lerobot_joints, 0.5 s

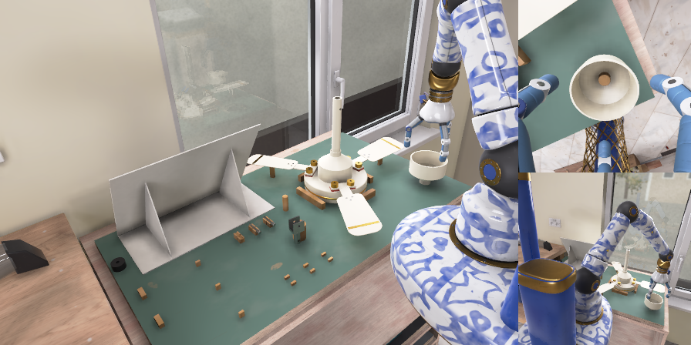R joints 21 33 -26 107 21 44 91, 393 -299 154, 0 0 -100, -86 -50 0, 118, tips 0 -67 147, 58 33 147, -58 34 147. Torso joints 570. Base. Camera -175 692 733, 72 -47 -52, -58 -81 -8
{"j1.pos": 21.4, "j2.pos": 33.4, "j3.pos": -26.3, "j4.pos": 107.0, "j5.pos": 20.7, "j6.pos": 44.4, "j7.pos": 90.9, "grip.pos": 83, "thumb_x.pos": 0.0, "thumb_y.pos": -66.8, "thumb_z.pos": 146.7, "index_x.pos": 57.8, "index_y.pos": 33.3, "index_z.pos": 146.7, "middle_x.pos": -58.3, "middle_y.pos": 33.7, "middle_z.pos": 147.1, "t1.pos": 569.8, "forward.pos": 0.0, "left.pos": 0.0, "turn_left.pos": 0.0}

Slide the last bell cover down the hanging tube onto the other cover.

{"j1.pos": 21.8, "j2.pos": 34.7, "j3.pos": -25.7, "j4.pos": 107.3, "j5.pos": 21.5, "j6.pos": 42.8, "j7.pos": 90.4, "grip.pos": 83, "thumb_x.pos": 0.0, "thumb_y.pos": -66.6, "thumb_z.pos": 146.8, "index_x.pos": 58.0, "index_y.pos": 33.3, "index_z.pos": 146.8, "middle_x.pos": -58.4, "middle_y.pos": 33.6, "middle_z.pos": 147.1, "t1.pos": 569.8, "forward.pos": 0.0, "left.pos": 0.1, "turn_left.pos": 0.0}
